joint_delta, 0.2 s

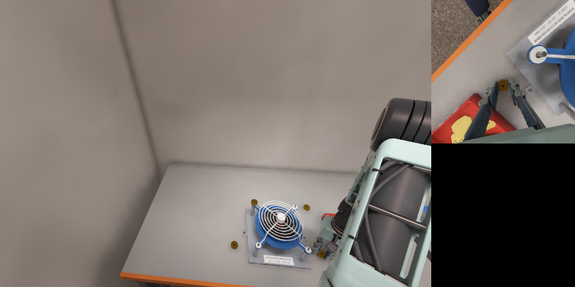R joints 29 44 -8 119 18 18 -26, 361 -235 826, 0 0 -100, 42 91 0, 27. Torso joints 422. Base. Camera 7 144 1574, 81 9 -59, 11 -99 0

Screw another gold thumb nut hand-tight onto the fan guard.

R508483509505466508456492 B500500500
